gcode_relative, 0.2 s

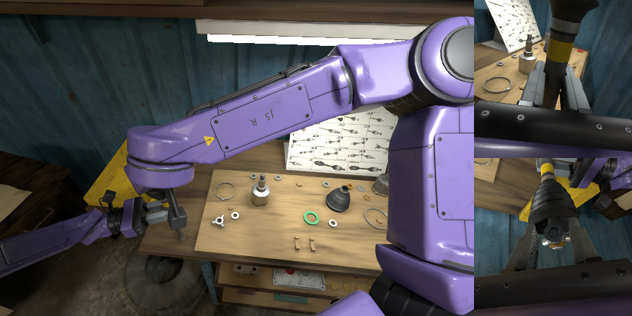R 458 7 369, 60 15 -78, -25 97 -1, 43. L 492 11 191, -16 -99 1, -99 16 0, 25. Base. Head -23 45. Camera 124 -32 713, 65 -28 -71, -40 -92 0

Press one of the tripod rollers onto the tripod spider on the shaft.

T1 G91 G1 X-6.0 Y-1.8 Z36.3 A1.7 B1.5 C-1.9 S59.5
T2 G91 G1 X0.0 Y0.0 Z0.0 A0.0 B0.0 C0.0 S14.5
